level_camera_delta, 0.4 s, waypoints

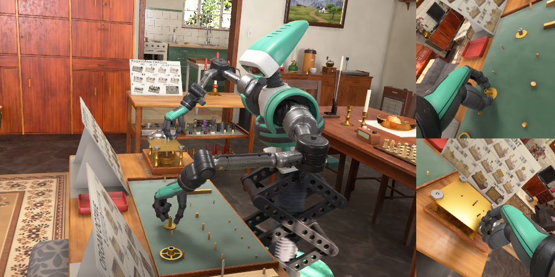R -114 483 1691, 0 100 0, -91 0 -40, 11, tips 7 33 123, 26 60 125, 5 59 124, -10 43 56, -22 42 51. L -68 557 1076, 0 100 0, 88 0 -47, 24, tips 15 -27 124, 24 -66 126, 6 -67 125, -10 -40 66, -21 -39 60. Base. Camera 595, 2 27 96, 100 -8 0

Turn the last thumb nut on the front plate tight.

R503499495500500499505t501497500i501502500m500502500r500500500l500500500 L500501499500500500485t500492500i500510500m500507500r500500499l499500500 B500500500
